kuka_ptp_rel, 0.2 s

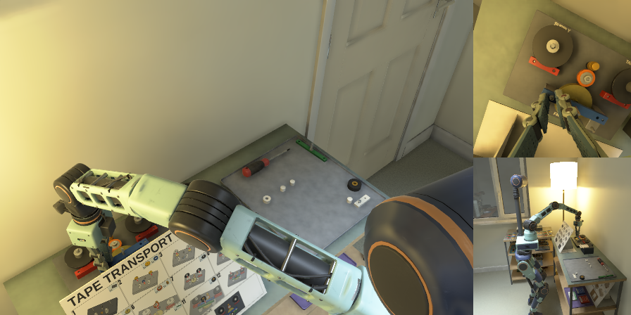R joints -34 60 -20 58 19 64 156, 626 270 101, 1 0 -100, 64 -77 1, 15. Torso joints 373. Base. Camera -60 420 1056, 55 -46 -70, -65 -76 0

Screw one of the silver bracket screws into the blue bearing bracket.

PTP_REL {A1 1.67, A2 -0.51, A3 3.42, A4 0.14, A5 -3.05, A6 -0.62, A7 -15.59}
GRIP(14.8)
